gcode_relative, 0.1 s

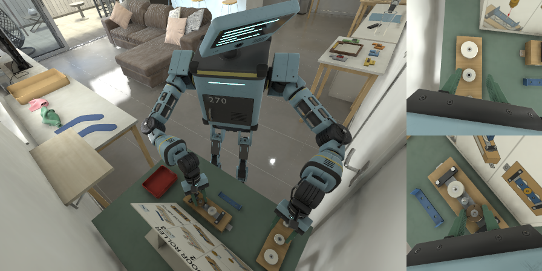R 545 -38 46, 33 26 -91, 62 -78 1, 36. L 607 302 79, 37 -25 -90, -56 -83 0, 56. Base. Camera 891 150 877, -65 -25 -72, -27 96 -9

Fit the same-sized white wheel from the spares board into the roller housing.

T1 G91 G1 X0.0 Y0.0 Z0.0 A0.0 B0.0 C0.0 S0.0
T2 G91 G1 X0.8 Y0.6 Z-0.8
